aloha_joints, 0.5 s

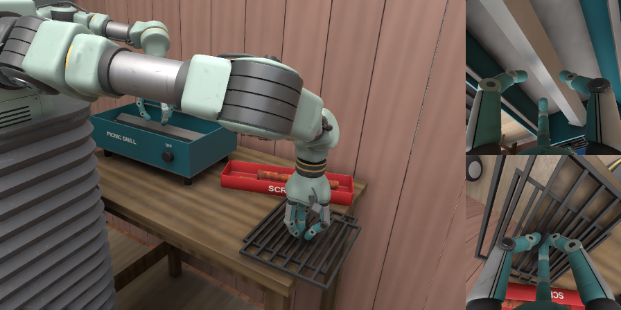R joints 52 88 -77 93 -115 77 77, 335 -589 31, 0 0 -100, 4 100 0, 0, tips 0 -12 145, 5 3 145, -5 3 145. L joints 92 4 -98 80 -120 100 40, 515 -49 148, 3 2 -100, 100 -8 2, 59, tips 0 38 147, 33 -19 146, -33 -19 147. Torso joints 326. Base. Camera -323 -770 510, 80 44 -41, 49 -87 2
[1.604, 0.066, -1.703, 1.390, -2.087, 1.750, 0.700, 0.42, 0.000, 0.038, 0.147, 0.033, -0.019, 0.146, -0.033, -0.019, 0.147, 0.910, 1.534, -1.348, 1.625, -1.999, 1.336, 1.336, 0.00, 0.000, -0.012, 0.145, 0.005, 0.003, 0.145, -0.005, 0.003, 0.145, 0.326, 0.000, 0.000, 0.000]

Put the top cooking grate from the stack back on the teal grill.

[1.683, 0.269, -1.693, 1.568, -2.041, 1.787, 0.649, 0.42, 0.000, 0.038, 0.147, 0.033, -0.019, 0.146, -0.033, -0.019, 0.147, 1.020, 1.554, -1.224, 1.817, -2.129, 1.640, 1.389, 0.28, 0.000, 0.017, 0.124, -0.029, -0.017, 0.109, 0.029, -0.017, 0.109, 0.326, 0.000, 0.000, 0.000]
